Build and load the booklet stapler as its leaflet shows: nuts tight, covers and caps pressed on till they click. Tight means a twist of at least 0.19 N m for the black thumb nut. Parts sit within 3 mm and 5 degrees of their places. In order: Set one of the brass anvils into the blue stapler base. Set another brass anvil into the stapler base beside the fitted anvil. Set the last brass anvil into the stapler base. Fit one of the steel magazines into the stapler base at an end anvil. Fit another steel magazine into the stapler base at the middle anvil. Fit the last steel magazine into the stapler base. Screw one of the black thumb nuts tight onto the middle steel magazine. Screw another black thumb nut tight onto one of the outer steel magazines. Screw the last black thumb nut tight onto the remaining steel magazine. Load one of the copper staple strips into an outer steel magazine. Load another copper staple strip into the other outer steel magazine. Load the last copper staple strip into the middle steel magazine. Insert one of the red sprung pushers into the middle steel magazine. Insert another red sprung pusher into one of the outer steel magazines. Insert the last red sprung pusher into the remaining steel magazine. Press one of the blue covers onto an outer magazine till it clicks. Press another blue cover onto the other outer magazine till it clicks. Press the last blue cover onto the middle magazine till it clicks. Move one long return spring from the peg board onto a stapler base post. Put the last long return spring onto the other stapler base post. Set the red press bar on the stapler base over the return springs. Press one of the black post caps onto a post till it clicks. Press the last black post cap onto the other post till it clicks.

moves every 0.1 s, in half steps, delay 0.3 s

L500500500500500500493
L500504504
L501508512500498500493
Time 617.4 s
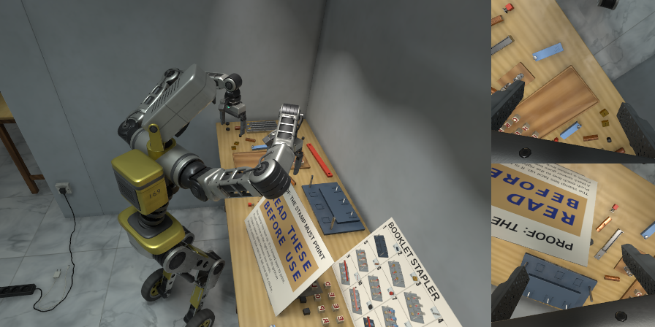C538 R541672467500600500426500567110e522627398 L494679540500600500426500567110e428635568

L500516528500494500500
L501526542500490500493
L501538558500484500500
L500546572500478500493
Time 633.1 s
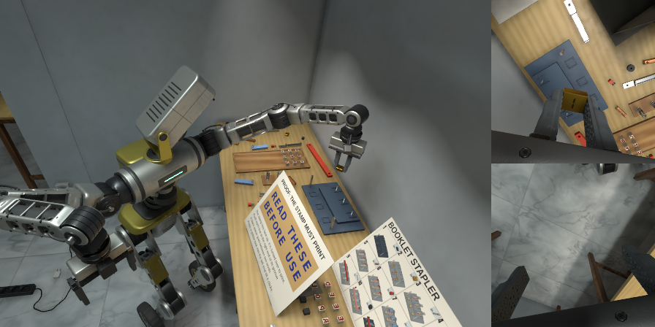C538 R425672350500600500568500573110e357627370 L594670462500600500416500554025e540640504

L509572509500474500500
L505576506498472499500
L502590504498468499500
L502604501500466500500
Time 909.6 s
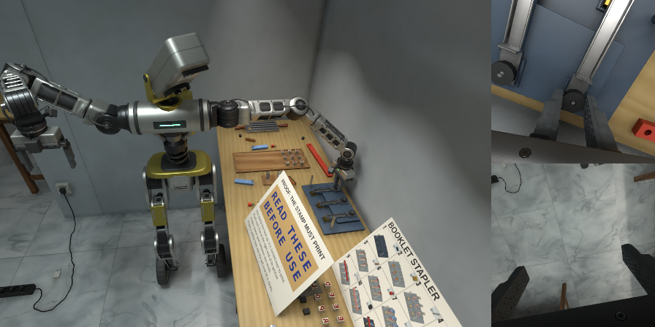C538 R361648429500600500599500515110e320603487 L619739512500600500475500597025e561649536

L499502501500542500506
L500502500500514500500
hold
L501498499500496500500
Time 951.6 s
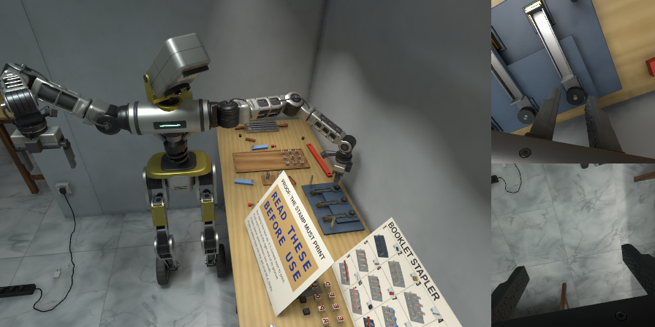C538 R361648429500600500599500515110e320603487 L615730512501600500547500588030e557648547

hold
L497500500
hold
hold
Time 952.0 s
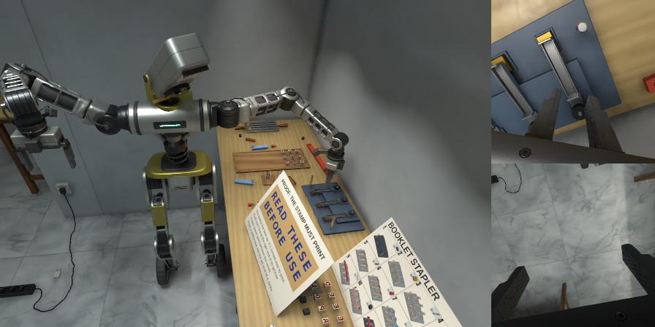C538 R361648429500600500599500515110e320603487 L606728513501600500547500588030e553646554

hold
B500500506
B500500515
B500500526
L500500503 B500500536
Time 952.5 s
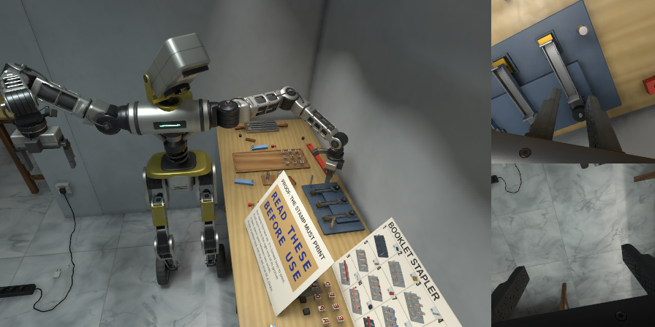C538 R361648428500600500599500515110e320603487 L606728513500600500547500588030e553646554

R501500499 B500500546
B500500555
B500500562
B500500567
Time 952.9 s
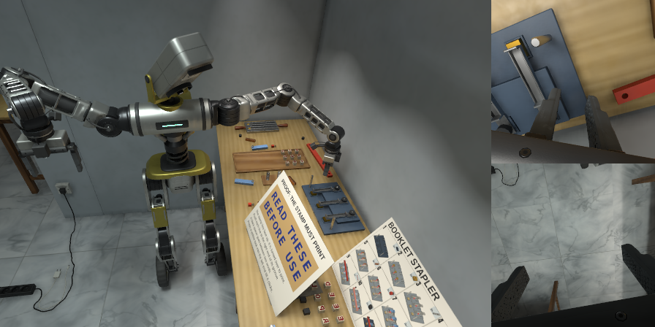C538 R369648422500600500597500524110e323603479 L606728529501600500539500592030e550646563

L500500503 B500500572
R503500501 B500500576
B500500577
R500500500 B500500577
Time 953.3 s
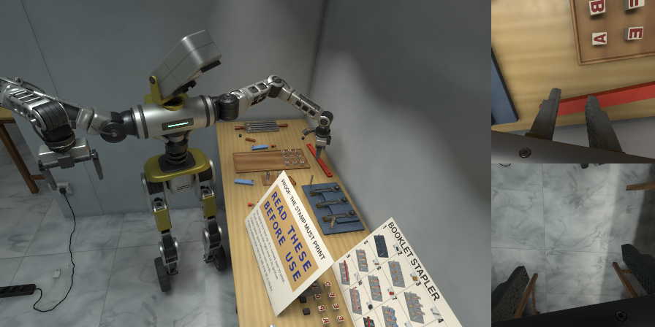C538 R390648412500600500590500543110e332603459 L601728563500600500520500598030e540646584

B500500576
B500500573
B500500568
B500500562
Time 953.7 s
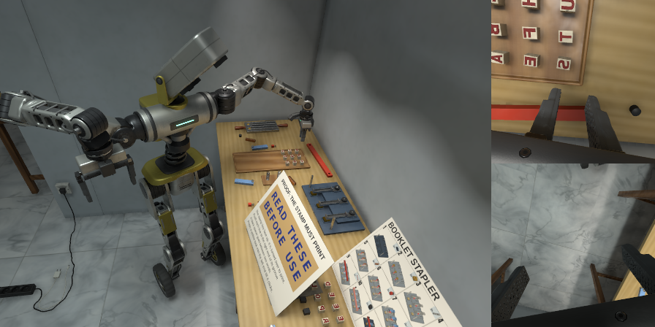C538 R417648405500600500578500563110e350603437 L586728602500600500496500600030e521646608

B500500555
L502500498 B500500547
B500500538
R498500500 B500500528
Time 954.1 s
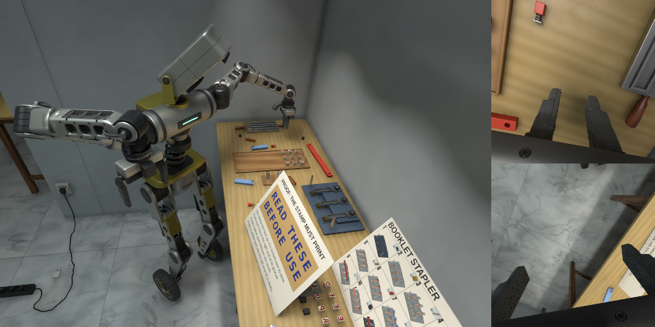C538 R441648404500600500563500577110e369603421 L566728631501600500476500597030e501646625

B500500517
L502500498
hold
hold
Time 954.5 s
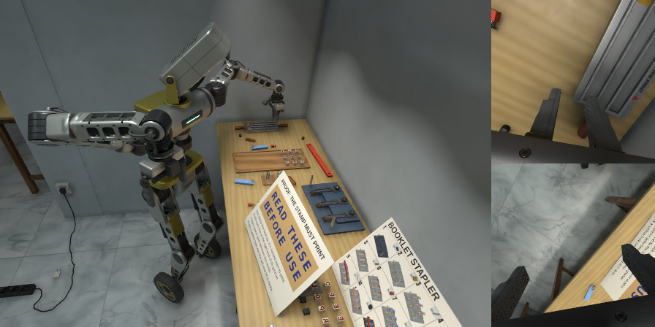C538 R453648405500600500555500584110e381603414 L553728644501600500466500594030e488646632

R498500500
hold
hold
hold
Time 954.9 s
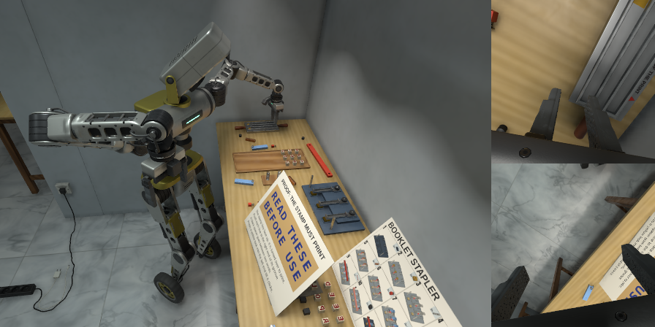C538 R453648405500600500554500584110e382603414 L553728644500600500465500594030e487646633

L494500496500502500507
L484500490500506500500
L470500480500512500500
L458500471500518500500
L445500461500528500500
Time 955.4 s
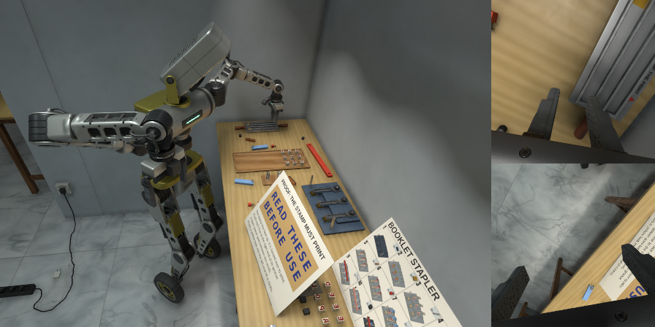C538 R453648405500600500554500584110e382603414 L553728644500600500466500594037e486646633

L433502453500540500500
L425504449500548500500e434486499
L423506449500550502500e436488495
L429510451498546502500
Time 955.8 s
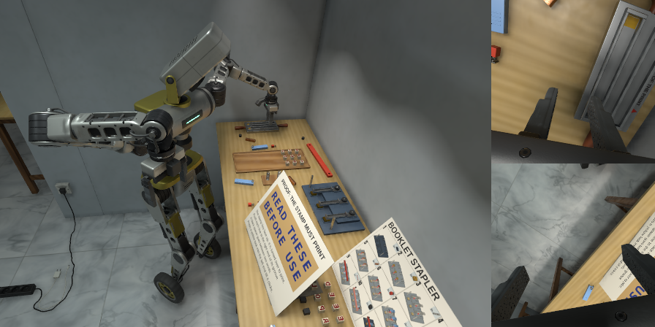C538 R453648405500600500554500584110e382603414 L544728638500600500480500598037e477644634

L439514457498538502500
L451520465498526500500
L462524473500518500500e490486498
L478522484500510500500e508486500
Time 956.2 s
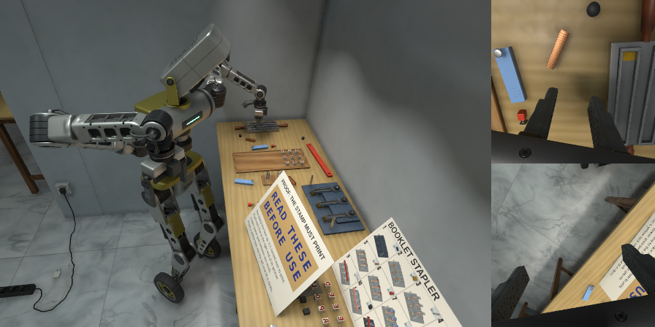C538 R453648405500600500554500584110e382604414 L527729627500600501516499599037e464640633

L490518494500504500500e512486502
L496510498
L498504500
hold
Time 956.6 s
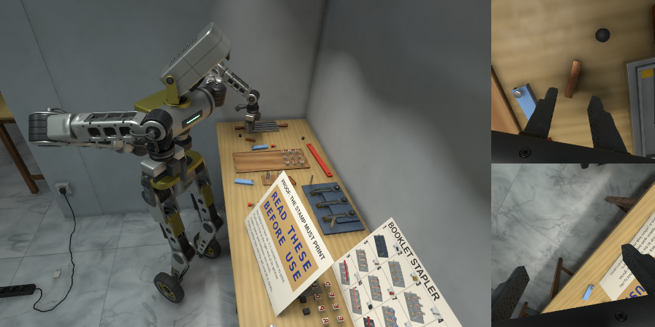C538 R453648405500600500554500584110e382603414 L519734621500600500531500595037e461637632

hold
L500506500500500502493
L500514502
L502528502500500500496
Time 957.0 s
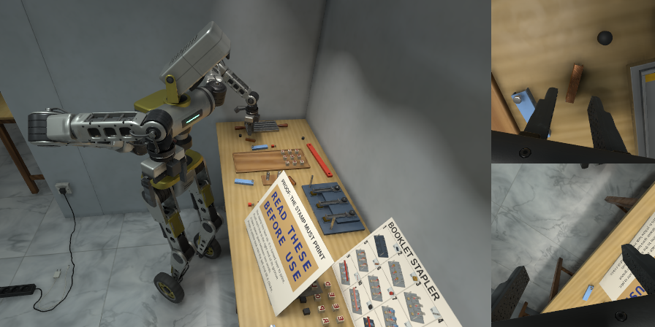C538 R453648405500600500554500584110e382603413 L518735621500600500532500595037e462637632

L500540502
L500540502
L500532500
L500524500
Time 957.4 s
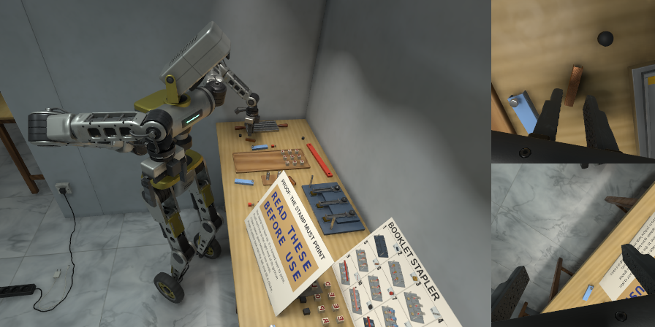C538 R453648405500600500554500584110e382603413 L518739621500600500532500595026e464638633

L500516500e506514500
L500508500
hold
hold
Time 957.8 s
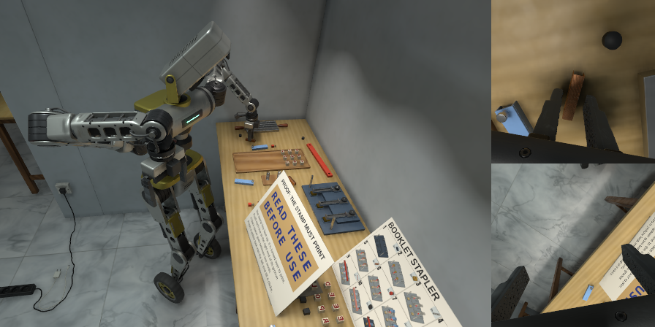C538 R453648405500600500554500584110e382603413 L518746621500600500532500595026e468641633

hold
L500500500498500500493
hold
L500500500500500500493
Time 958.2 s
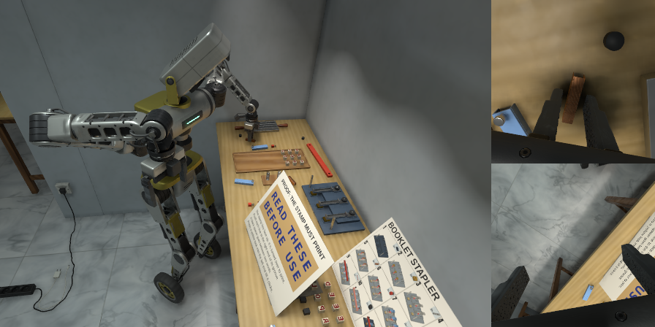C538 R453648405500600500554500584110e382604414 L518747621500600500532500595026e468642633

hold
L500500500500500500496
hold
L500500500500500500496
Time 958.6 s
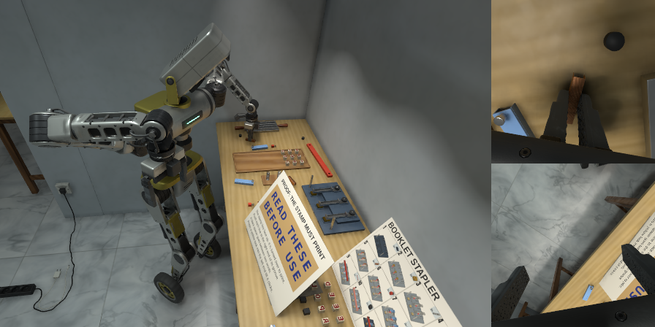C538 R453648405500600500554500584110e382604414 L518747621500600500531500595013e468642633

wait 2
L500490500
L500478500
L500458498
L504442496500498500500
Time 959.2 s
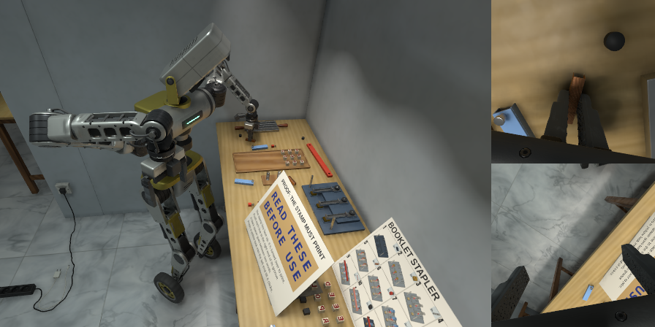C538 R453648405500600500554500584110e382604414 L518747621500600500531500595012e468642633

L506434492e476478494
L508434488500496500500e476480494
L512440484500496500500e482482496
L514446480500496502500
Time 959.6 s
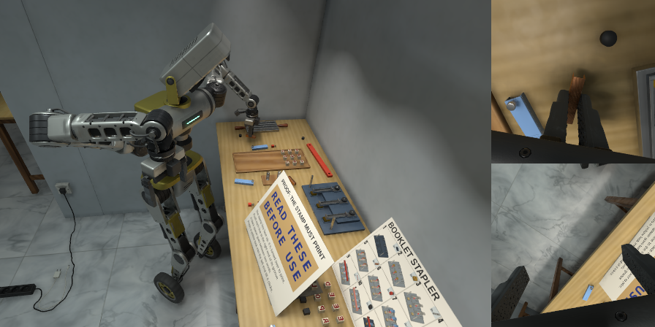C538 R453648405500600500554500584110e382604414 L519738621500600500531500595013e464637633

L518450474500496502500
L522454468500496500500
L527458460500494500500
L531464454498494500500
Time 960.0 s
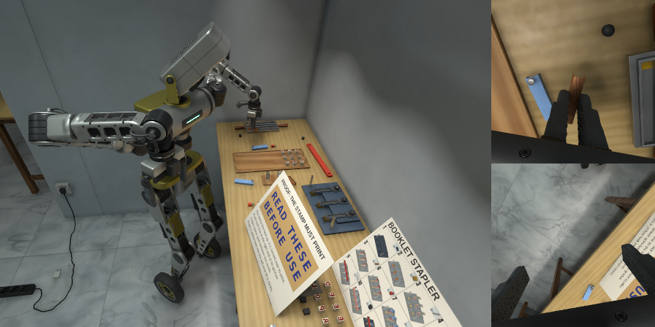C538 R453648405500600500554500584110e382603414 L521725617500600500528500596012e461633631

L535472453500494500500e536510507
L537478451500494500500
L541484443500494500500
L545488435500494500500
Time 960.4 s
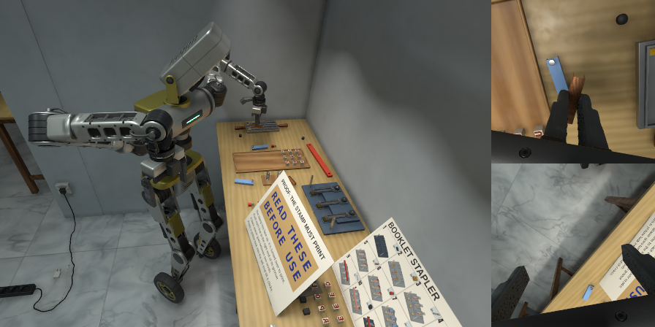C538 R453648405500600500554500584110e382603414 L527715609499600500524500597012e465632632

L553494425500492500500
L561498415498490500500
L567500405498488498500
L569500401500488498500
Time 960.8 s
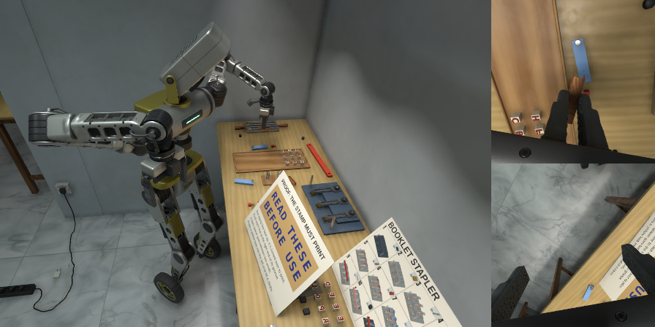C538 R453648405500600500554500584110e382603414 L536711596499600500520500598012e478634633

L569500399500488500500
L570500399500486500500
L571500399500486498500
L572500397498488498500
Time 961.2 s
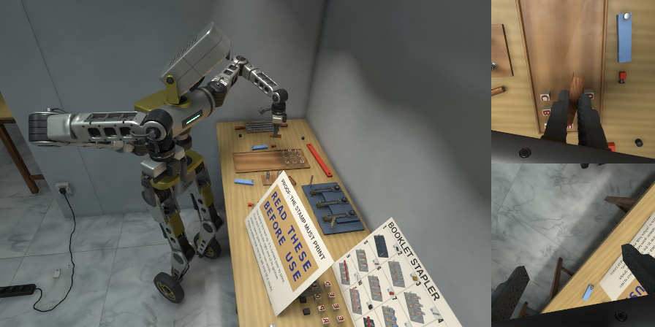C538 R453648405500600500554500584110e382603414 L550711576500600500511500599012e503641628

L572500397498488500500e585526415
L572500399500488500500e577516407
L567500403500490498500
L561504411500492498500
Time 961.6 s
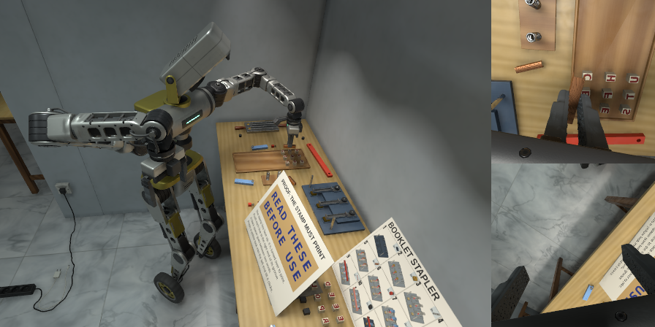C538 R453648405500600500554500584110e382603414 L566711553499600500501500600012e525650613

L555508423500492498500
L549512433500492498500
L543516441498494498500
L539522447498496498500
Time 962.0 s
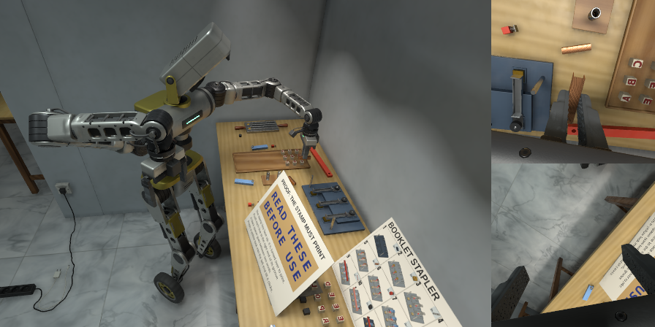C538 R453648405500600500554500584110e382603414 L580711532499600500493500600012e540653592

L535530453500496498500
L531538458500496498500
L527544466
L520548474500498498500
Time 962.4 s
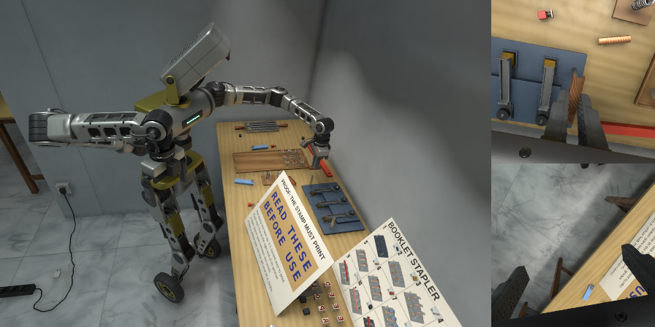C538 R453648405500600500554500584110e382603414 L590715518499600499488501599012e546656575

L514550480500496498500
L508550488
L506538494
L502526498
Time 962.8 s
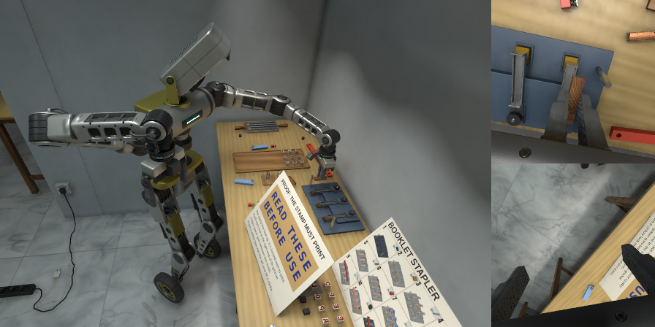C538 R453648405500600500554500584110e382603414 L596724510500600499485501599012e547661562

L500512500
L500504500
hold
hold
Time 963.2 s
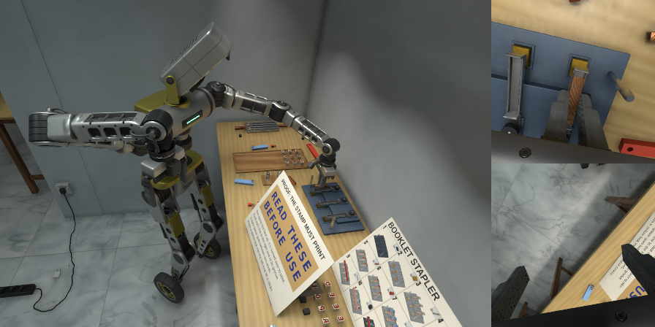C538 R453648405500600500554500584110e382603414 L597733508500600499484501599012e546665558

L504510502
L510518506500500502500
L508518504
L502516502
L500516500
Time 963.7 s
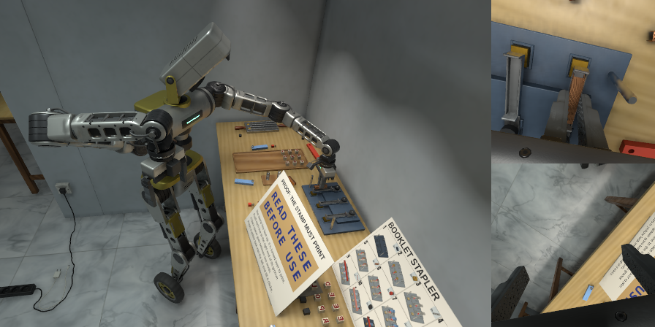C538 R453648405500600500554500584110e382603414 L598734508500600499484501599012e546665557

L500516500
L496512498e500498500
L492506498
hold
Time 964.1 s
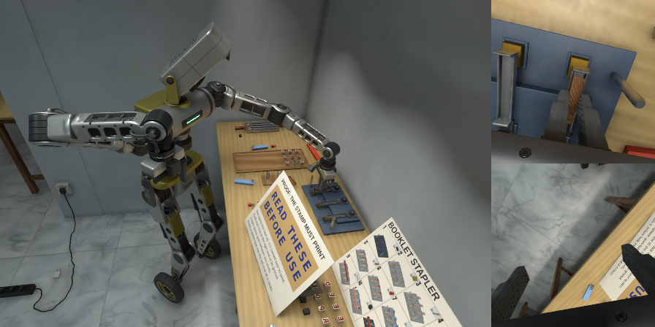C538 R453648405500600500554500584110e382603414 L598738509499600499484500599012e545667555

hold
L498500498
hold
L498500498500500500510
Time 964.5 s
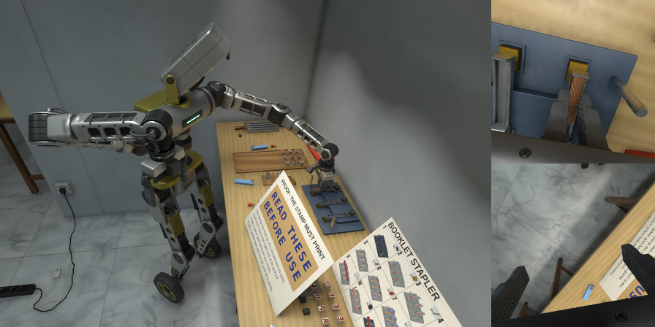C538 R453648405500600500554500584110e382603414 L597740509500600500484500599012e545667555

hold
hold
hold
hold
hold
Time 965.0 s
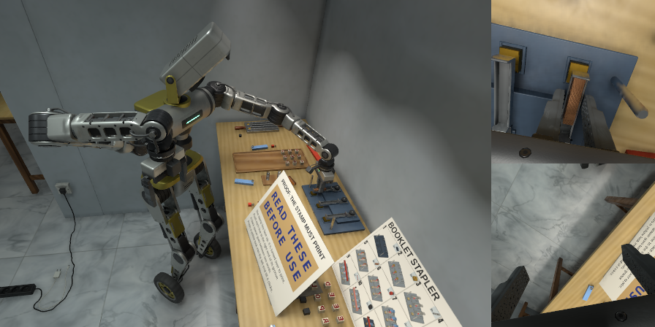C538 R453648405500600500554500584110e382603414 L597740509500600500484500599022e545667555

L500490500
L500478500
L500468500
L494462496500500500515
L474468486
L454478475
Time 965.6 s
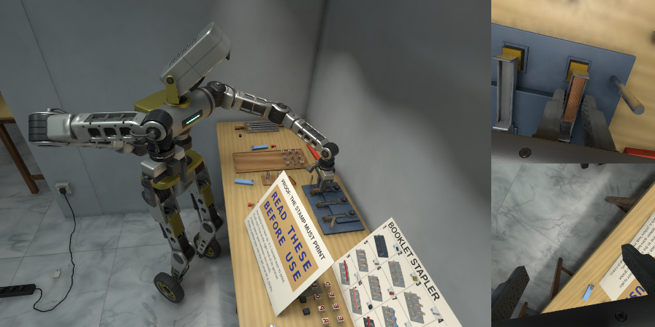C538 R453648405500600500554500584110e382603414 L597737509500600500484500599022e546666556

L440486469
L431490465
L426498475
L426502489500504502500e500496524
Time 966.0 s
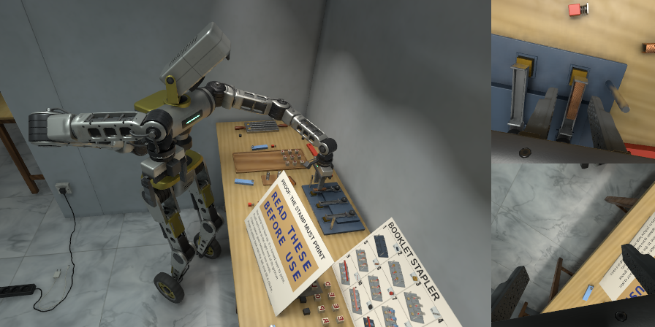C538 R453648405500600500554500584110e382603414 L592731506500600500484500599037e546663560

L426508507500520502500
L426510515500536500500
L426512517500540500500
L426512511500534502500
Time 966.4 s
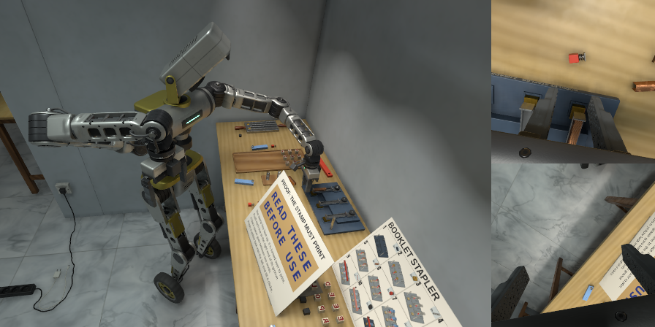C538 R453648405500600500554500584110e382603414 L576730500500600500485500599037e546663565

L424510497500518502500
L422506485
L420504469
L421502459
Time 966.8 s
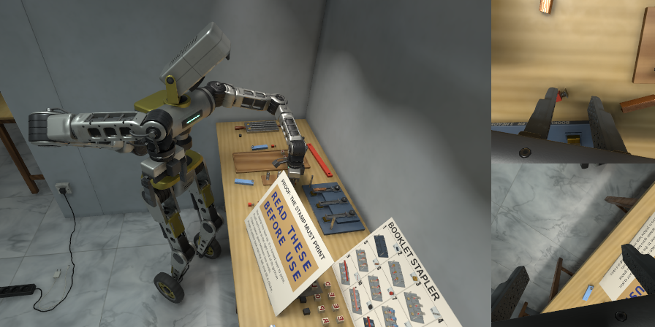C538 R453648405500600500554500584110e382603414 L559732503500600499512501599037e545664573

L427504457e503510452
L437506461
L458508473500502500500
L476510486
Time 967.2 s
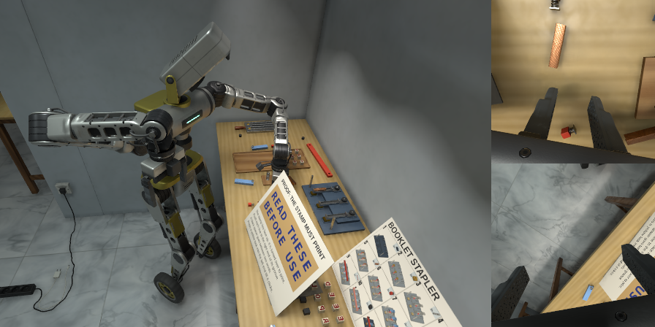C538 R453648405500600500554500584110e382603414 L542733497500600499514501599037e545667569

L490508494
hold
hold
hold
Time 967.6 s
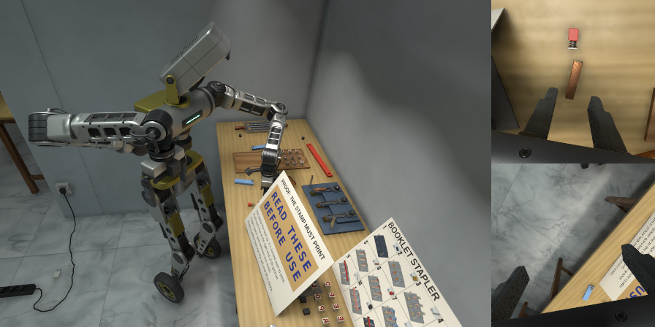C538 R453648405500600500554500584110e382603414 L532735491500600500515500599037e545669561

L500506500500500500493
L500516502
L500530502500500500496
L500540502
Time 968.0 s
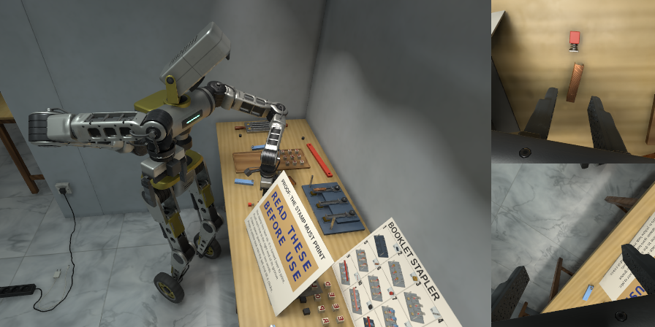C538 R453648405500600500554500584110e382603414 L532735491500600500515500599034e544669561

L498540502
L500534500
L500526500
L500518500
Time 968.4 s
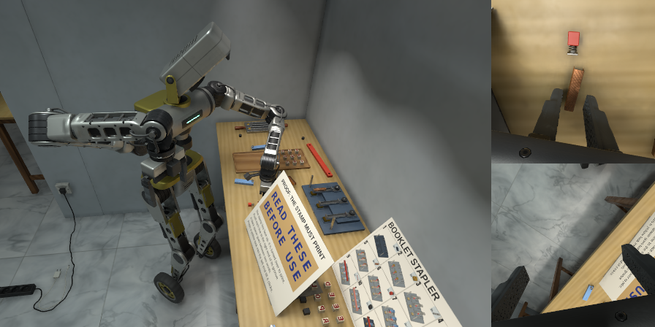C538 R453648405500600500554500584110e382603414 L532742491500600500515500599026e544672561

hold
hold
L500500500
hold
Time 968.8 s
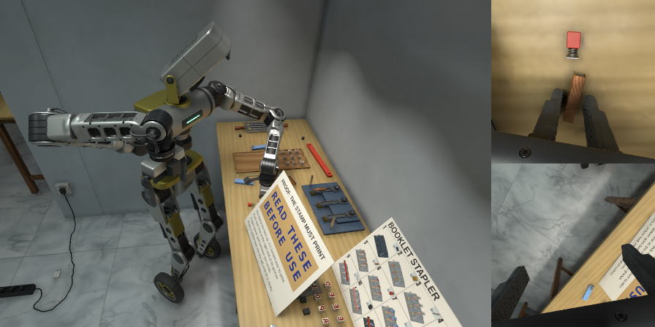C538 R453648405500600500554500584110e382603414 L532747491500600500515500599026e542675561

L500500500500500500493
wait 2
L500500500500500500493
hold
L500500500500500500496
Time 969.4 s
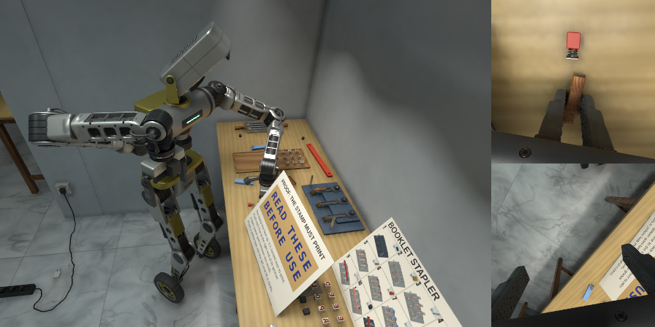C538 R453648405500600500554500584110e382603414 L532747491500600500515500599019e542675561

hold
L500500500500500500496
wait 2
L500490500
L500478500
L500462502
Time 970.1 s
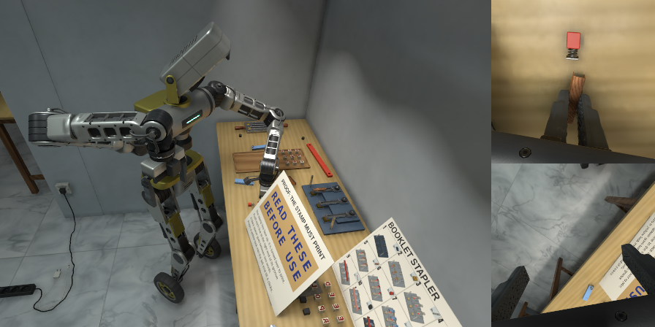C538 R453648405500600500554500584110e382603414 L532747491500600500515500599012e542675561

L498446504e512470506
L494424508
L490410514
L486406516
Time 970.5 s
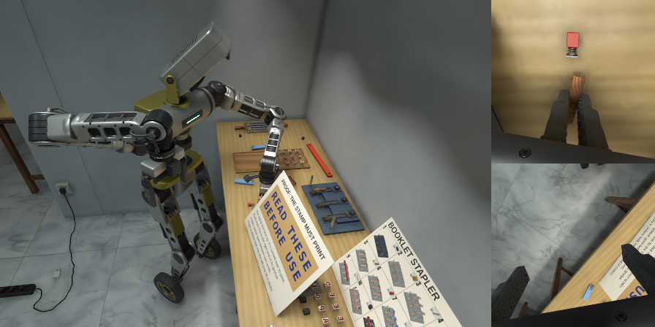C538 R453648405500600500554500584110e382603414 L531743492500600500515500599012e543673561

L484404518
L484404520
L484408522
L484422520e506456510
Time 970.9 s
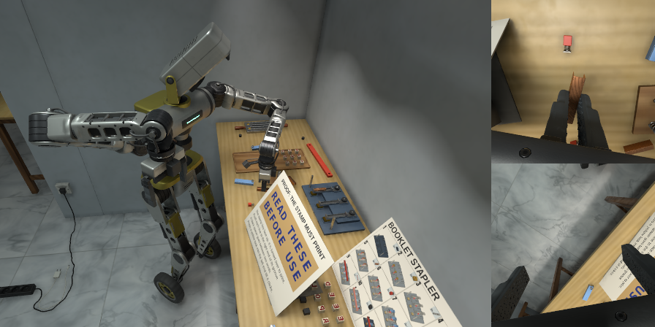C538 R453648405500600500554500584110e382603414 L529724494500600499515501599012e546665565

L486436516e504466506
L490456510e502480502
L494474506
hold
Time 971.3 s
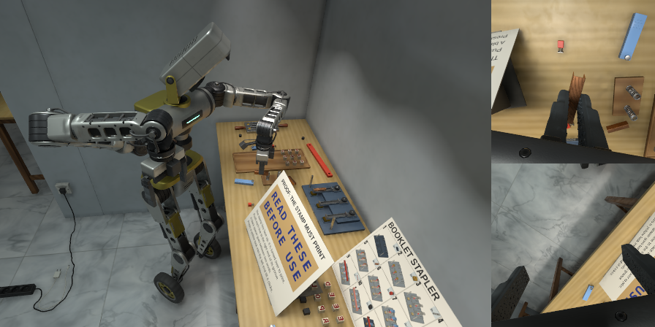C538 R453648405500600500554500584110e382603414 L526704499500600499515501599012e547656568

L500498500
hold
hold
B500500496
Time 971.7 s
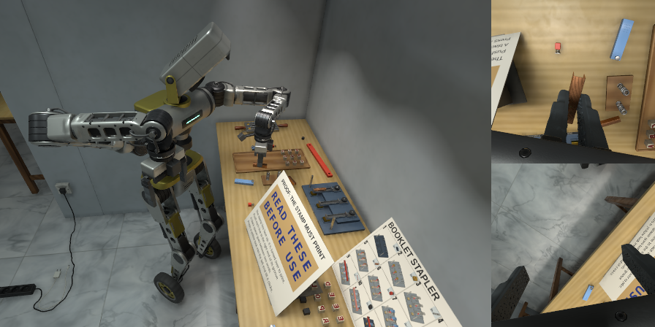C538 R453648405500600500554500584110e382603414 L524697500500600500515500599012e547653568

B500500486
B500500472
B500500458
R498500498 B500500446
L500498498 B500500437
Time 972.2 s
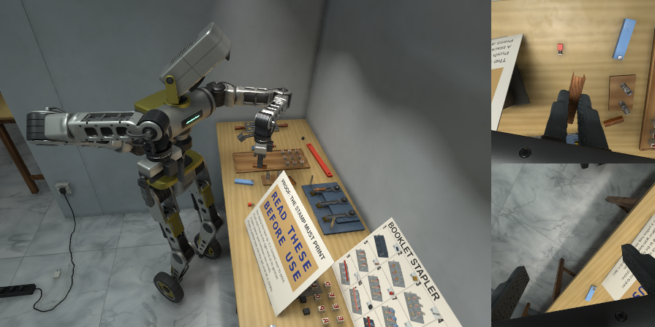C538 R450648405500600500557500582110e380603415 L524697498500600500517500598012e548653566

R498500500 B500500432
B500500430
B500500431
B500500435
